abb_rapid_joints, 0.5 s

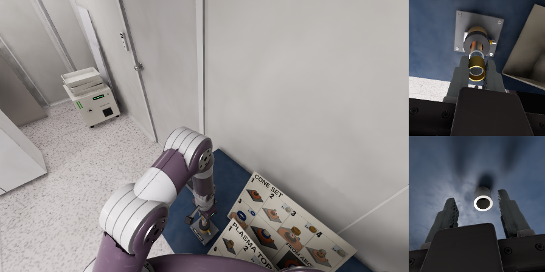R joints 86 91 -9 63 0 36 -43, 95 -689 52, 0 2 -100, -69 -73 -1, 59. L joints -29 39 29 107 1 5 -17, 344 30 159, 1 0 -100, -71 -71 0, 23. Torso joints 923. Base. Camera 23 3 953, 72 6 -70, 8 -100 0
T_ROB_R: MoveAbsJ [86.1,91.3,-9.2,63.2,0.2,35.6,-43.1], vmax, fine, tool0;
T_ROB_R: g_MoveTo 58.8;
T_ROB_L: MoveAbsJ [-28.9,38.8,28.9,106.5,1.3,5.2,-17.3], vmax, fine, tool0;
T_ROB_L: g_MoveTo 23.2;
Set_torso [923.0];
Set_base [0.0,0.0,0.0];

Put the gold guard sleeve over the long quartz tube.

T_ROB_L: MoveAbsJ [-28.9,40.8,29.6,105.0,1.8,4.0,-17.8], vmax, fine, tool0;
T_ROB_L: g_MoveTo 0.1;
